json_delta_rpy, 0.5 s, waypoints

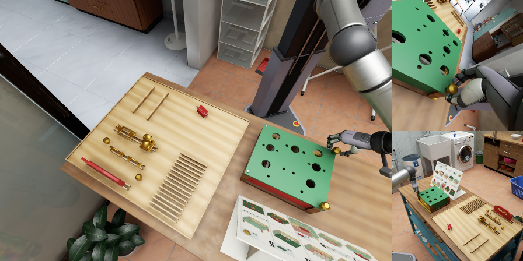R 475 -240 116, 0 1 -100, -87 -49 -1, 28, tips 12 19 104, 20 59 105, 5 60 105, -8 34 55. Base. Camera 605 -760 748, -47 11 -88, 27 96 -3

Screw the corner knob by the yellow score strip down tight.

{"arm": {"position": {"x": 1.1, "y": -1.9, "z": -0.1}, "rotation": {"roll": -0.3, "pitch": -0.1, "yaw": 73.6}, "grip": 0.34, "thumb": {"thumb_x": 0.1, "thumb_y": 0.1, "thumb_z": 0.0}, "index": {"index_x": 0.0, "index_y": -0.3, "index_z": 0.0}, "middle": {"middle_x": 0.0, "middle_y": -0.8, "middle_z": -0.1}, "ring": {"ring_x": 0.0, "ring_y": 0.0, "ring_z": -0.1}}, "base": {"forward": 0.1, "left": 0.0, "turn_left": 0.0}}
